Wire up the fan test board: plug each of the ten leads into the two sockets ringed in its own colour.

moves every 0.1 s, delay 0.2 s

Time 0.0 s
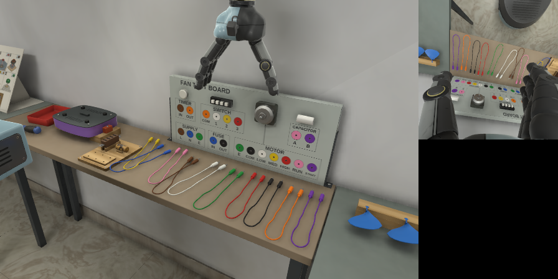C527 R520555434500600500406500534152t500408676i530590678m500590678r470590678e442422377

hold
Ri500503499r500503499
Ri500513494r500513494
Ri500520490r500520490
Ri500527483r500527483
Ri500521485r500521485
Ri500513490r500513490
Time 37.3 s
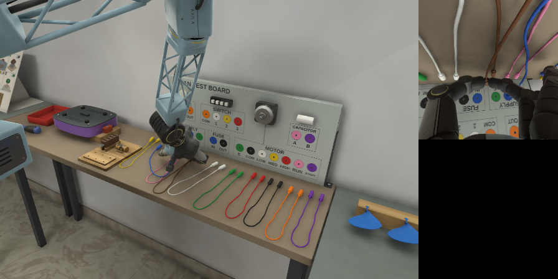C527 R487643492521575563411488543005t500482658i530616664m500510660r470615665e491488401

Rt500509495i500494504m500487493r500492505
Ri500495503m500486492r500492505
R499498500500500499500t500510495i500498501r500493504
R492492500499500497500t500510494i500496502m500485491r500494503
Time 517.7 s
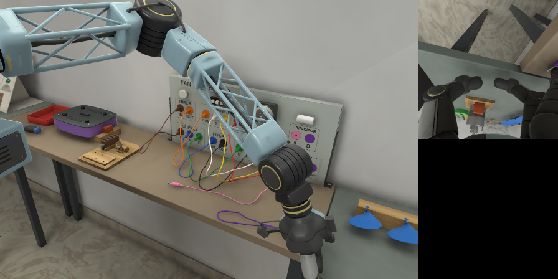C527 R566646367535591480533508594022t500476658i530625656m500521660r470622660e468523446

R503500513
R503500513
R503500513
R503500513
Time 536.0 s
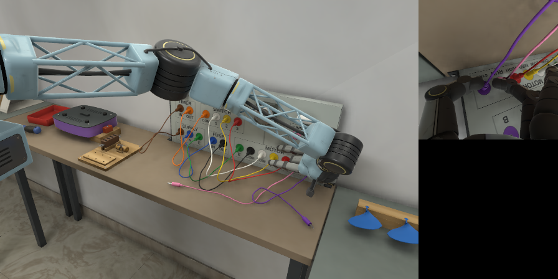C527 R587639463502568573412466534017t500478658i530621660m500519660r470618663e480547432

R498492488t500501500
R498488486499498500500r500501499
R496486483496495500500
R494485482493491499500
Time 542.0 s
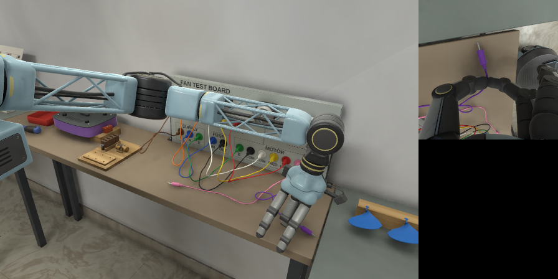C527 R560645409484599502437491423000t500488658i530607671m500506662r470607670e462568445

R495510490499493501500r500494503
R498513495t500519486i500498501m500468473e500501499
R500509499t500512491i500505497m500479482r500506497
R500503500500500500500t500497497i500513491m500501493r500517490
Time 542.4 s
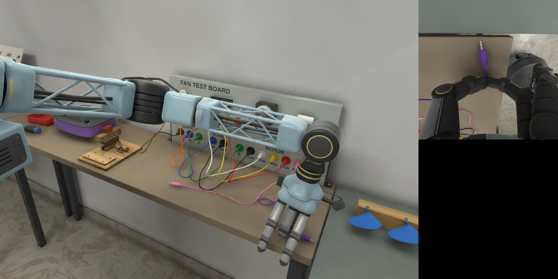C527 R557648404484599499448491415000t500488658i530601674m500506662r470598675e460572445

Rt500486499i500516490m500517498r500521486
Rt500483500i500515489m500520499r500519486
Rt500486502i500513490m500517502r500512490
Rt500494501i500508493m500507501
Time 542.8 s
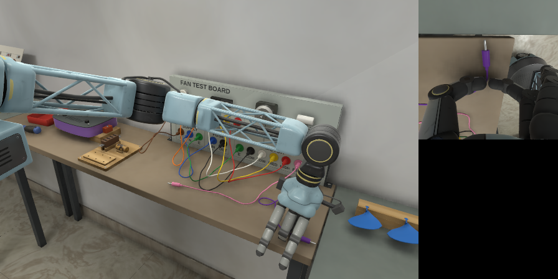C527 R557650403484599499448490415010t500481657i530615665m500515658r470615664e460571445

Rr500503498
hold
hold
R499498500
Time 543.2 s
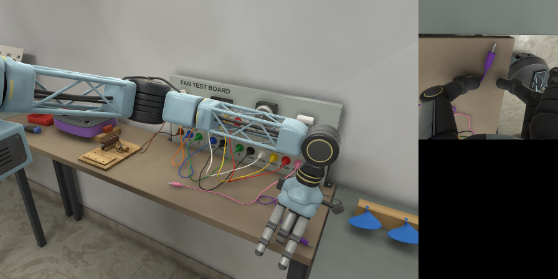C527 R557650403484599499448490415030t500472658i530624657m500526660r470625656e460571445

R499491500
R499482501
R498477502501499501500
R494475505502498504500t500503500m500499500
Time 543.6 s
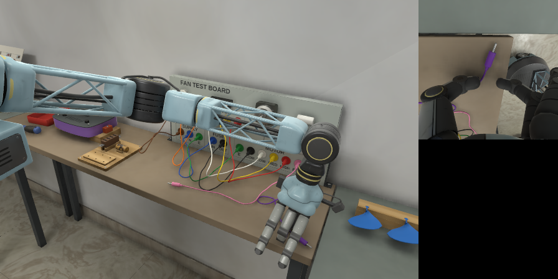C527 R557647404484599499448490415030t500472658i530625657m500526660r470625657e460571445

R486471510503496509500t500501500
R480467513504495513500t500506498i500497502m500492497r500498501
R480469513504495513500t500501500i500501500m500499500r500499500e507475502
R484476510503496510500t500499500i500501499m500500501r500501499e506473503
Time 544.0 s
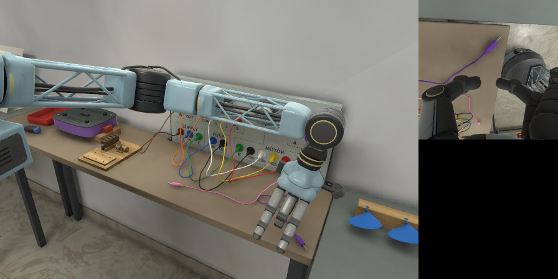C527 R553636406476597501452489413028t500474658i530624657m500525660r470625657e461564447

R491487507502498506500t500506497i500498502m500490496r500498502e504480502
R496494504501499503500t500500501i500501500m500499501r500501499
R499500500t500502500i500500501m500497500r500500501
Rt500499502i500501499m500504503r500502498
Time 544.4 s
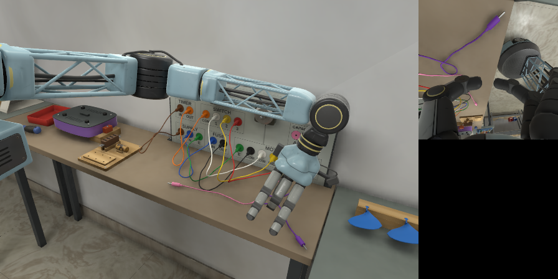C527 R547628410465594504457487411017t500477656i530623658m500518658r470623658e463555448

R498500501t500499501m500503501
R488499507501500502500i500502498e495484508
R476498515502499504500e490469515
R463496522503499506500e484456520
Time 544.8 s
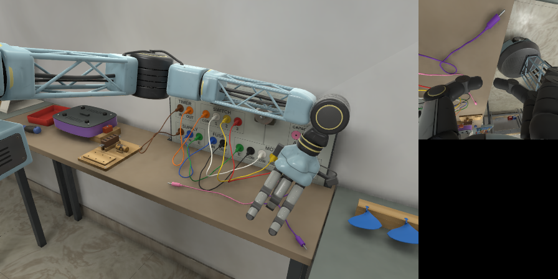C527 R546628410464593503458487410021t500477658i530621660m500521660r470624657e463554448

R455496527503498507500e480448521
R451497530503498507500e478449520
R451497531503498508500
R451500531502498508500
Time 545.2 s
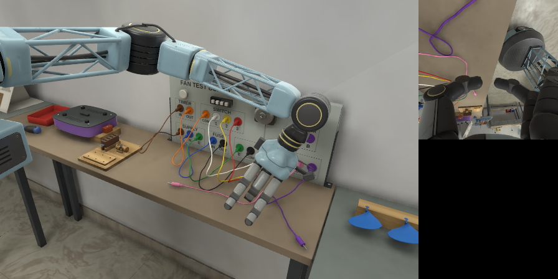C527 R531627420457590507460488409022t500476658i530623659m500522660r470625657e458538455

R452501532502498508500e475476515
R452504534503499508500e477477513
R454505534503499508500e483472508
R455509535503499508500e483482508
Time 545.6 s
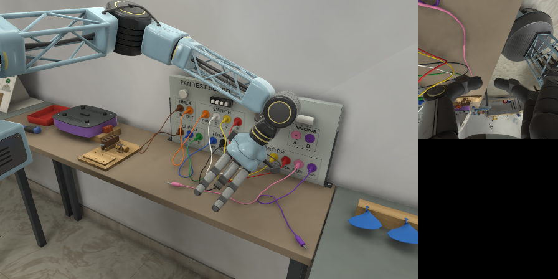C527 R511627432448585510463488408022t500476658i530623659m500522660r470625657e447527463

R457510537503499507500
R457512536502499507500
R460512535502499506500
R467510529502500506500
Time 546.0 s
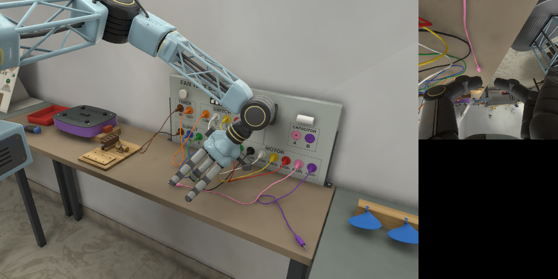C527 R492631447440579512465488407022t500476658i530623659m500522660r470625657e439519467

R475507522502500504500
R486504512e492504504
R495502504501500501500
hold
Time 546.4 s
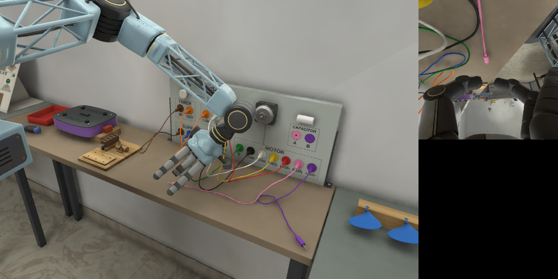C527 R479634458434574513467488406022t500476658i530623659m500522660r470625657e431519470

hold
R501507499500495500500
R500516498500491500500
R501523498500488500500
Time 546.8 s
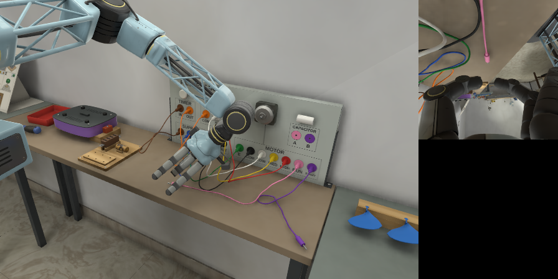C527 R479635458434574514467488406022t500476658i530623659m500522660r470625657e430520470

R501524497500487500500
R501522498500490500500
R500518499500495500500
R500510500
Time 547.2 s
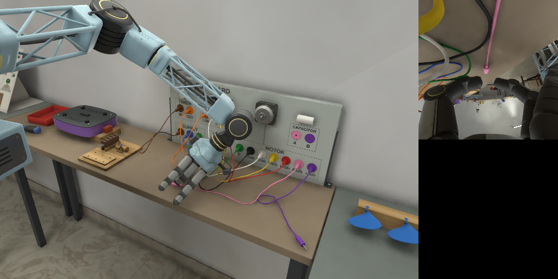C527 R479644457432573502484488402022t500476658i530623659m500522660r470625657e431527471

hold
hold
hold
R500504500
R500508500
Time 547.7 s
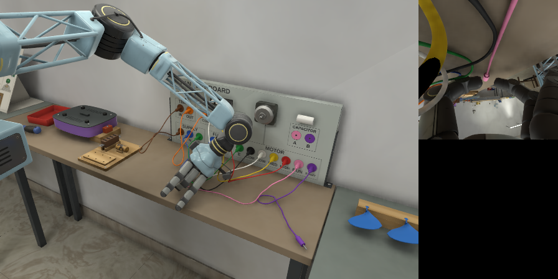C527 R479647457432573501486488402022t500476658i530623659m500522660r470625657e432531470

R500510500500499500500
R500508500
R500506500t500502500i500502498m500498500
Rt500504501m500495500
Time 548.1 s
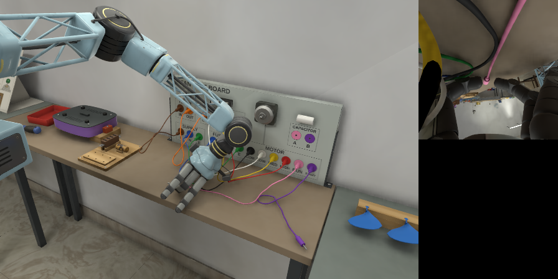C527 R479650457432573500487488402022t500477657i530623659m500522660r470625657e432532470

hold
Ri500502498m500495500
Rt500502502m500495500
Rm500495500
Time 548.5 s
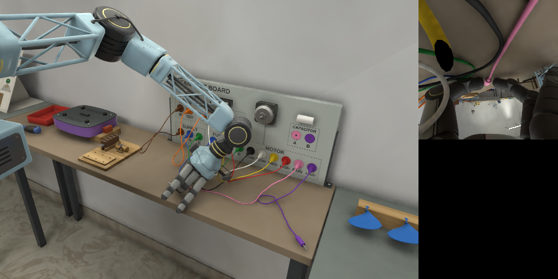C527 R479650457432574501487489401014t500480656i530622659m500518660r470625657e432532470

Rt500502502m500495500
Rt500503502m500495500
Rt500498502m500499500
Rt500506498i500501499m500488493r500497503
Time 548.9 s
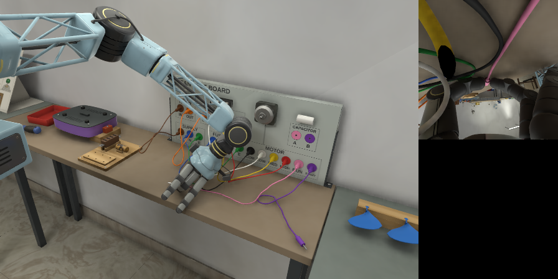C527 R479650457433574501487489401007t500482656i530622660m500513660r470625657e432532470

Rt500513493i500498502m500477484r500494505
Rt500519489i500494505m500470477r500493506
R499504498i500492506r500492506
R499498497t500519489i500492506r500492506
